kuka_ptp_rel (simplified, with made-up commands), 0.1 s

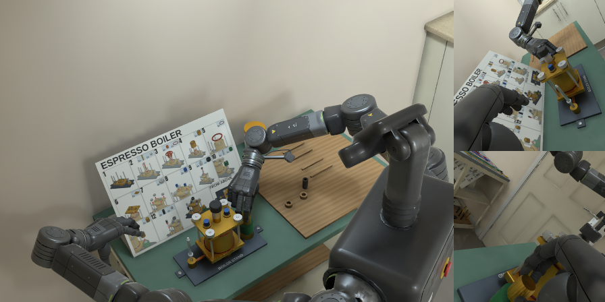R joints 74 45 -94 73 -32 66 80, 459 -147 91, -9 39 -92, -21 89 40, 23, tips 15 28 124, 24 67 126, 6 65 125, -10 40 63, -21 39 57. L joints 78 23 -45 31 104 -98 -88, 597 195 208, -3 -28 -96, 10 95 -28, 96, tips 15 12 123, 21 -106 124, 4 -106 125, -13 -107 122, -28 -104 102. Torso joints 291. Base. Camera -147 727 1281, 45 -60 -66, -83 -56 -6

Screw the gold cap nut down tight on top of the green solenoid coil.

R: PTP_REL {A1 -0.20, A2 3.80, A3 -1.40, A4 7.22, A5 -1.50, A6 -11.82, A7 5.75}
R: GRIP(7.7)
R: SET_thumb({thumb_x 0.0, thumb_y 2.0, thumb_z -1.0})
L: PTP_REL {A1 0.09, A2 -0.11, A3 -0.03, A4 -0.32, A5 -0.03, A6 -0.05, A7 -0.17}
